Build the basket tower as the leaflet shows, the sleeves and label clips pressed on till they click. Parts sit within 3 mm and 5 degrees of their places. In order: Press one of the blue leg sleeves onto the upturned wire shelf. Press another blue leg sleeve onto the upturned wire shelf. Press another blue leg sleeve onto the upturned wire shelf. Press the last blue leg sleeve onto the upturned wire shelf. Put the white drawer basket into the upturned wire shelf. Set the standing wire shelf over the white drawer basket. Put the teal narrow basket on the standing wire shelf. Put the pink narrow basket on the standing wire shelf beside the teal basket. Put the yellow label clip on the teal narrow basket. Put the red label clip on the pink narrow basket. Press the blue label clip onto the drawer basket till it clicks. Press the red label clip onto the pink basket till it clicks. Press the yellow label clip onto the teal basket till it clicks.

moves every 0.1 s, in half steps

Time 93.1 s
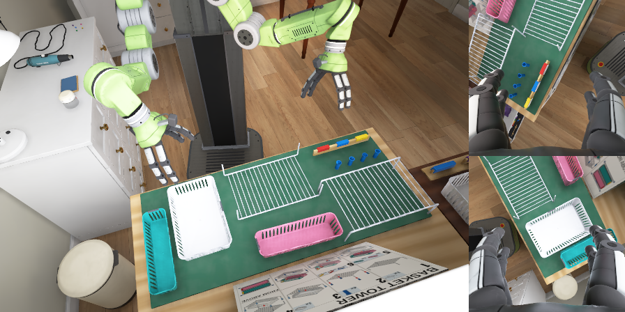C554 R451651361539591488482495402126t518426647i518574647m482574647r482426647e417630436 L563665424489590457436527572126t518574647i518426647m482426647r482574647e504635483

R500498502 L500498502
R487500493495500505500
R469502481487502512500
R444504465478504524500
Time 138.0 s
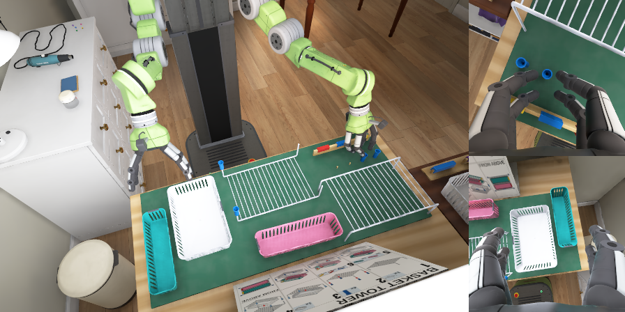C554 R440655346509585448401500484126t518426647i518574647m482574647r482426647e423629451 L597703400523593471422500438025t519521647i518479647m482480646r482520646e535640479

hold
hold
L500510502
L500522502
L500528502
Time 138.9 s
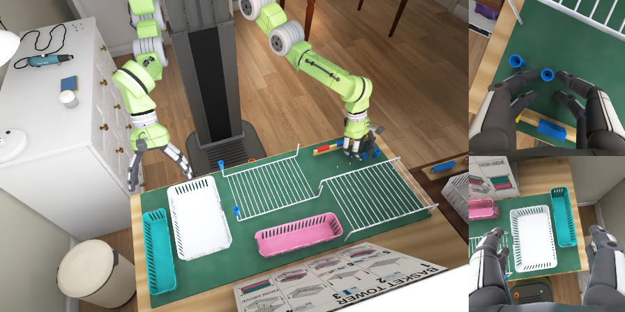C554 R440655346509585448401500484126t518426647i518574647m482574647r482426647e423629451 L597710400523593471422500438024t519520647i518480647m482480646r482520646e535641479

L498504502t500495500i500505500r500496500
Lt500495500i500505500m500504500r500496500
Lt500495500i500505500m500504500r500496500
Lt500495500i500505500m500504500r500496500
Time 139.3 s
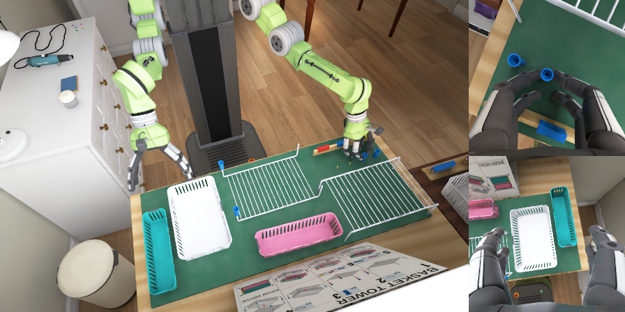C554 R440655346509585448401500484126t518426647i518574647m482574647r482426647e423629451 L597711400523593471422500438011t519513647i518486647m482485646r482515646e535641479

Lt500497500i500502500m500504500r500495500
Lt500500499i500500499m500504500r500495500
Lm500504500r500495500
Lm500504500r500495500
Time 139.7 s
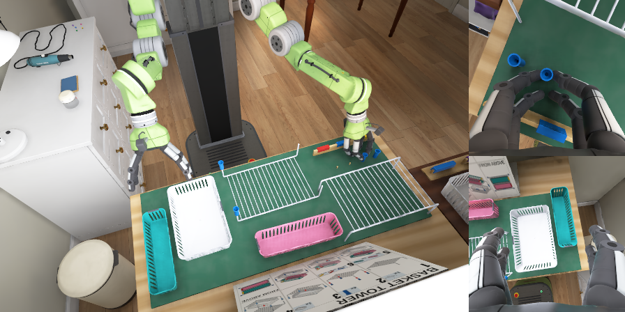C554 R440655346509585448401500484126t518426647i518574647m482574647r482426647e423629451 L597711400523593471422500438011t519513647i518485647m482490646r482510647e535641479

Lm500504500r500495500
Lm500504500r500496500
Lm500502500r500499500
Lt500486494i500521491m500520490r500480489
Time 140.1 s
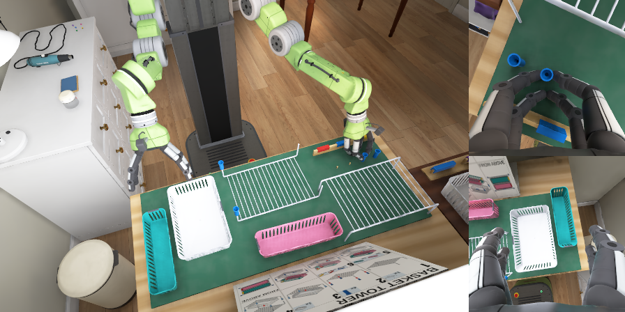C554 R440655346509585448401500484126t518426647i518574647m482574647r482426647e423629451 L597711400523593471422500438011t519513646i518486646m482493647r482506647e535641479

Lt500472484i500539475m500537472r500462471
L500496502t500464475i500548461m500546457r500453456
L500478502m500545458
L498460502
